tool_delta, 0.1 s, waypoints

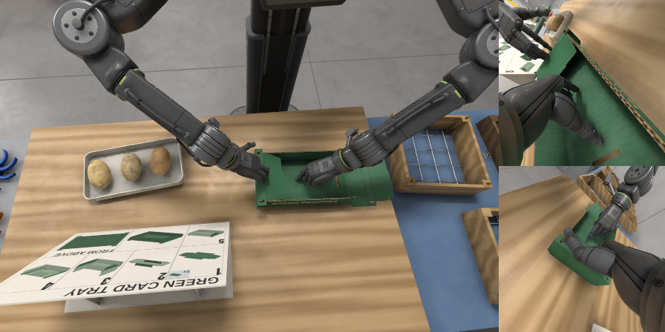R -1 665 255, -13 99 0, 99 13 1, 15, tips 75 60 63, 17 79 107, 3 97 103, -11 90 102, -24 87 86. L 209 732 259, 7 99 -11, 100 -6 8, 62, tips 13 11 103, 12 -91 103, 5 -36 63, -8 -34 56, -18 -33 50. Base. Camera 745, 2 93 37, 100 -2 0

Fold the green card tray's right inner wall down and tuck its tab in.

R499500509503500500504t499500501i503524491m501487503r500500500l501501500 L501500508497500499499t500500500i504500499m500500500r500500500l500500500 B500500500
